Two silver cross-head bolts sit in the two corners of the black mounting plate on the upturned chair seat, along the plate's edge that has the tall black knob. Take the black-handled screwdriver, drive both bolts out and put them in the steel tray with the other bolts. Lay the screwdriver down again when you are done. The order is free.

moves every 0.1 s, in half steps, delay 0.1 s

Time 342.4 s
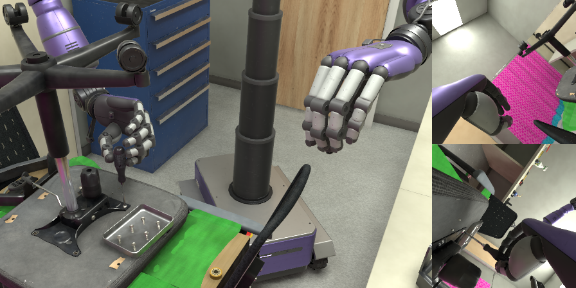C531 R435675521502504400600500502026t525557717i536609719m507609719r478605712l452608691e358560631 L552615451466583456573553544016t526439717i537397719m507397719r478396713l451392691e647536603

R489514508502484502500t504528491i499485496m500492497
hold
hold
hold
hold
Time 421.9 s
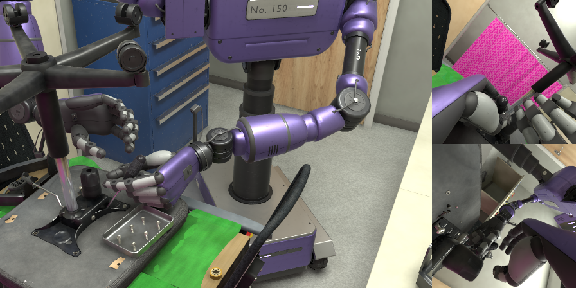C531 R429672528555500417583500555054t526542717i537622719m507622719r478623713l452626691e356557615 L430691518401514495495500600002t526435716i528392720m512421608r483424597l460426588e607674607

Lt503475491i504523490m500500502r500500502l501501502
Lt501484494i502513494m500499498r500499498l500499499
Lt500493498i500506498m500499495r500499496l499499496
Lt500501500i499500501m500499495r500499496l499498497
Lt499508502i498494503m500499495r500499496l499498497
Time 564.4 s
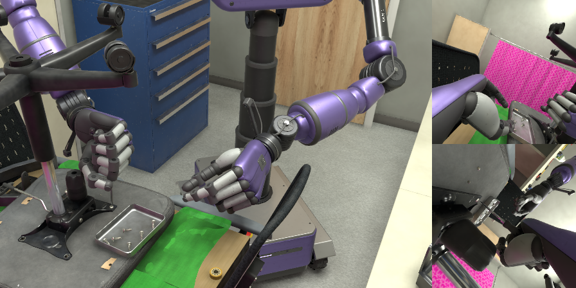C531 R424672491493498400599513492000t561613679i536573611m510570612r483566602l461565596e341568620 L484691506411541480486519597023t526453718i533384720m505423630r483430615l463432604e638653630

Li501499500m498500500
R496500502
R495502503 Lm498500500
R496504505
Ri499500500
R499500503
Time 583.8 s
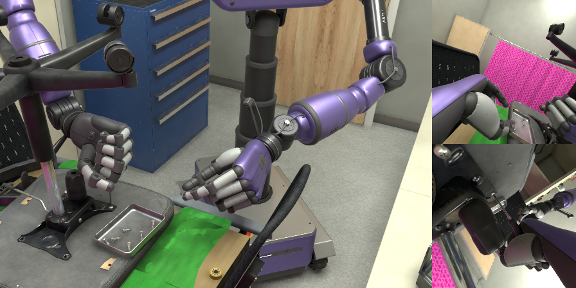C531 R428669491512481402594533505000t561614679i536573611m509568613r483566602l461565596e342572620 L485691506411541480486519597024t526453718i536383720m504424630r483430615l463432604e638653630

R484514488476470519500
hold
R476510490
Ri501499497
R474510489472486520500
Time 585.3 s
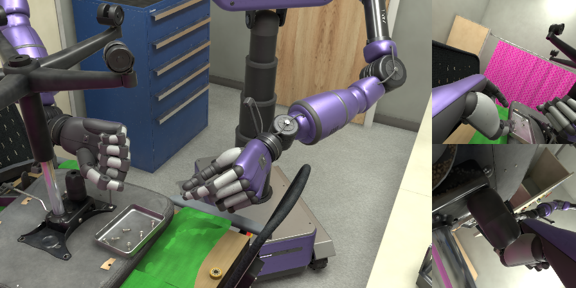C531 R436670491540484410589532533000t561614679i536573611m510568613r483566602l461565596e342576619 L485691506411541480486519597024t526453718i536383720m504424630r483430615l463432604e638653630

hold
hold
R484508491467478511500
R488508490469470510500
R484508488471472509500m499513496
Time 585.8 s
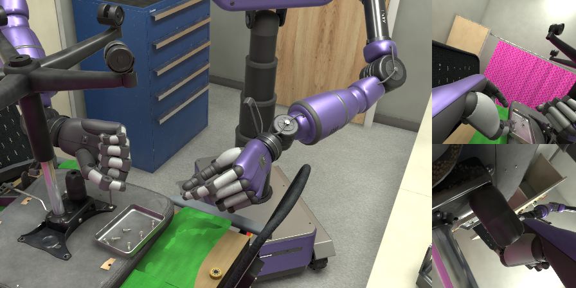C531 R438671491545485412587532538000t561614679i536573611m509568612r483566602l461565596e342578619 L485691506411541480486519597024t526453718i536383720m504424630r483430615l463432604e638653630

hold
hold
Ri500498497
hold
R484506491466480509500
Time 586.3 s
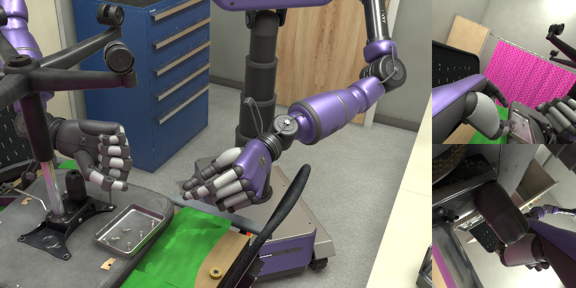C531 R439671491548486413585531542000t561614679i536573611m509568612r483566602l461565596e343578619 L485691506411541480486519597024t526453718i536383720m504424630r483430615l463432604e638653630

R488506490468470508500
R490508490470468507500
Rm500513496
hold
hold
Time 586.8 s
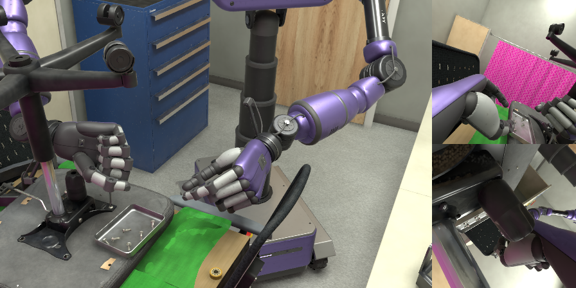C531 R440671491554487417582530549000t561613679i536573611m510568612r483566602l461565596e343581618 L485691506411541480486519597024t526453718i536383720m504424630r483430615l463432604e638653630

hold
R479504495472494506500
R476502497479504502500
R480502501487506498500m500513497
R486502503499504494500i499499497
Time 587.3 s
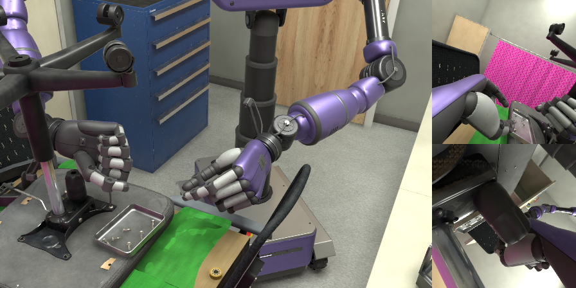C531 R438671491546488412587528541000t561613679i536573611m509570612r483566602l461565596e342578619 L485691506411541480486519597024t526453718i536383720m504424630r483430615l463432604e638653630

R488502504504500491500 L498500501499500498500
R493498504504498491500
R499496503500498496500m500506497
R501496502497498499500i500499499m500504498
Ri501499500m500502498
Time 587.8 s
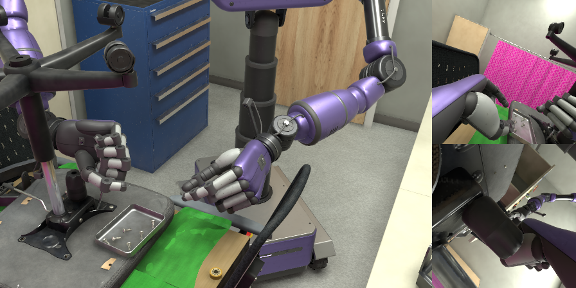C531 R436672491541492409591517539000t561613679i535573609m509580609r483566602l461565596e342578619 L484691506411541480487519597024t526453718i536383720m504424630r483430615l463432604e638653630

R500498504496498502500m500500499r499501500
Rm500499499
R500498504i500500501m500498499
Rm500498499
R500500504503500501500i500501501m500497500
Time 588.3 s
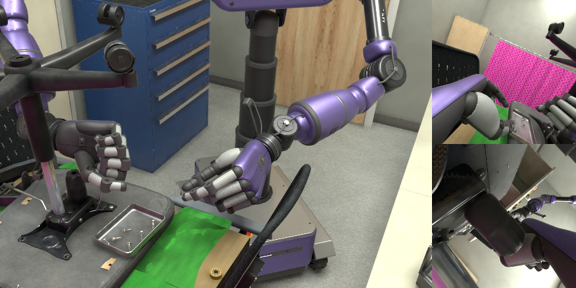C531 R436672491542490410590519539000t561613679i536572610m509578608r482566602l461565596e343578619 L484691506411541480486519597024t526453718i536383720m504424630r483430615l463432604e638653630

R500492504
R500480504i500501501m500497500r500500501
R497476504501508497500m500497501
R492482502502520495500i500500502m500497502
R487490505501528493500
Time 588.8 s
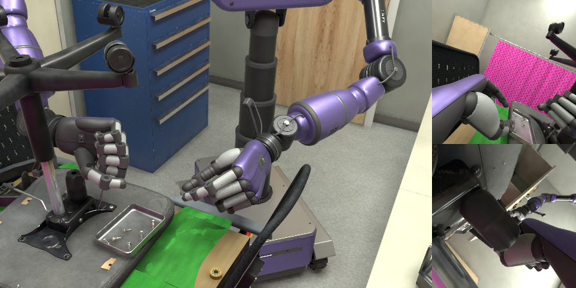C531 R435669490537491408592517536000t561614678i536573610m509573609r482566603l461565596e342573619 L484691506411541480487519597024t526453718i536383720m504424630r483430615l463432604e638653630

R485494506500530491500m500498502r500500499
R484496508500530491500
R484496508500530491500
R483496511500530491500
R483494511500530491500
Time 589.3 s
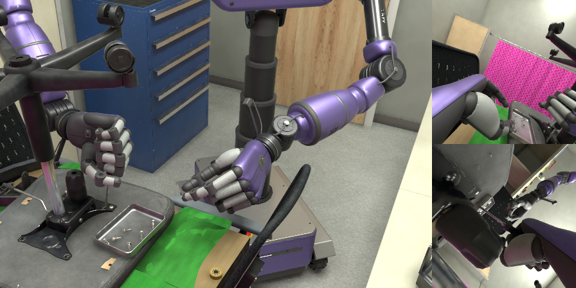C531 R429668490509490401599510508000t561614679i536573611m509570611r482566603l461565596e342572620 L484691506411541480487519597024t526453718i536383720m504424630r483430615l463432604e638653630

R482496512500530491500
R482498514499532494500
R482498517499532494500
R483496518500532491500
R486498516501524493500
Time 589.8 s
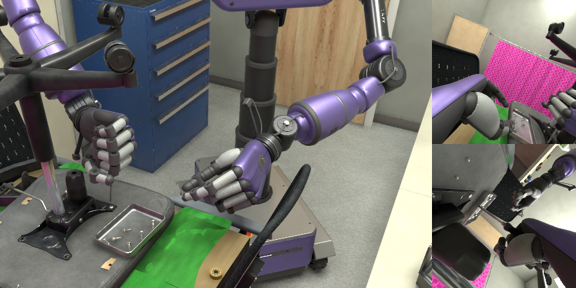C531 R422667493480490403598503479000t561614679i536573611m509570611r482566603l461565596e342576621 L484691506411541480487519597024t526453718i536383720m504424630r483430615l463432604e638653630

hold
hold
R498498501499500498500
R499498503
R499498503i501501501
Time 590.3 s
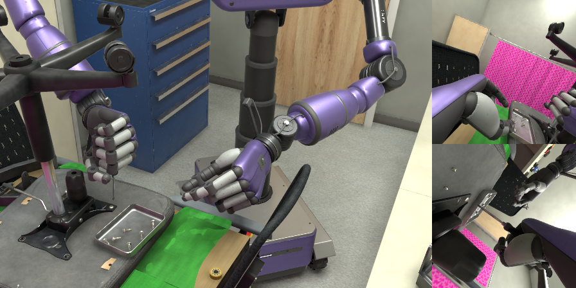C531 R420667494472491404596501472000t561614679i536573611m509570611r482566603l461565596e342578621 L484691506411541480486519597024t526453718i536383720m504424630r483430615l463432604e638653630

R509500495
R525500482505500502500
R537500471510500502500
R542496468512500501500
R543498470512498501500
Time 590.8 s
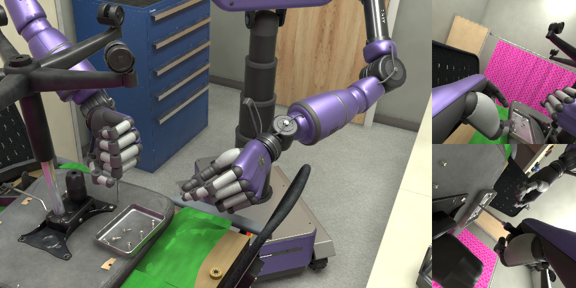C531 R426668489471494404596503471000t561614679i537574611m509570611r482566603l461565596e343583620 L484691506411541480486519597024t526453718i536383720m504424630r483430615l463432604e638653630

R541500471511498499500i499500500
R541500471512496498500i499499500
R544500472512496498500
R543498470511496499500
R541500471512496501500
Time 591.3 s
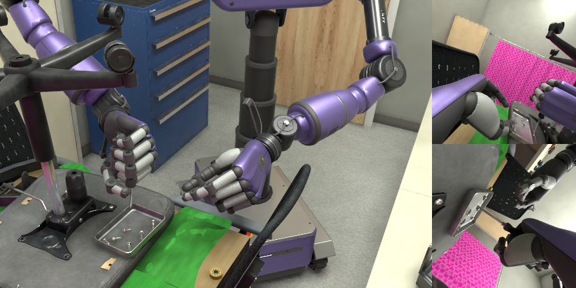C531 R437669480470502405595507470000t561614679i536573611m509570611r482566603l461565596e345592618 L484691506411541480486519597024t526453718i536383720m504424630r483430615l463432604e638653630

R533500478511496499500
R519496492
hold
hold
hold
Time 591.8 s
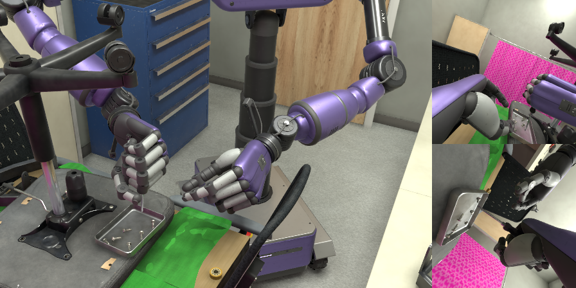C531 R443670476471506405595508471000t561614679i536573611m509570611r482566603l461565596e346594617 L484691506411541480486519597024t526453718i536383720m504424630r483430615l463432604e638653630

R473494517497510499500i500500499
R448490534493524499500
R440490545491530500500 L500496504
R442490544490532503500
R442492544490534503500
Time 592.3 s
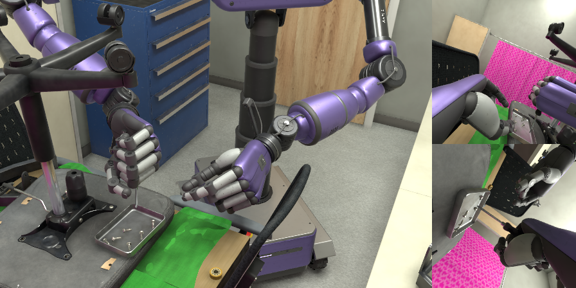C531 R432668483458503409590506458000t561613679i536573611m509570611r482566603l461565596e345593619 L484691506411541480487519597024t526453718i536383720m504424630r483430615l463432604e638653630

R443490546488534504500i501500500
R442492549488536504500e519564501
R445492550488536504500e522570499
R449492550490536503500
R451496549490536503500
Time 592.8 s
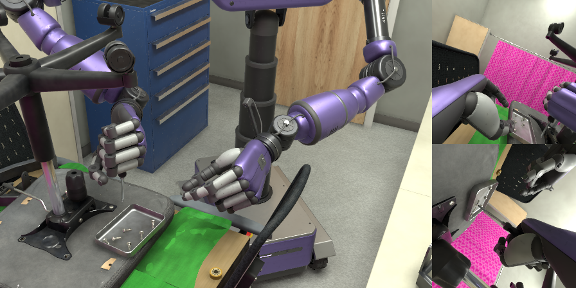C531 R416665496435495424576503435000t561613679i537573611m509570611r482566603l461565596e346599621 L484691506411541480486519597024t526453718i536383720m504424630r483430615l463432604e638653630

R463504538492532502500
R476516524495528503500i499500499
R482520514496526502500
R482522514496524502500
R483520516498522501500
